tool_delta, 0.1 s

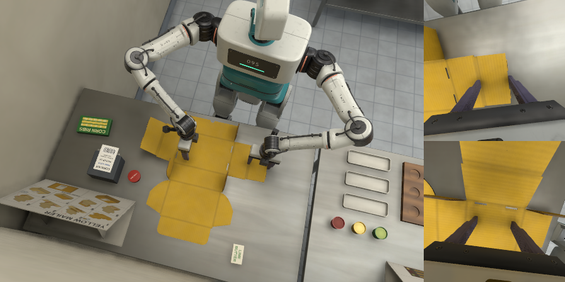R -96 1417 507, 0 100 0, 23 0 97, 96. L 218 1417 429, -5 100 1, 97 6 -24, 79. Base. Camera 2272, 0 93 35, 100 0 0

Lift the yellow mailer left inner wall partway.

R500501513500500500499 L499496493504500500499 B500500500
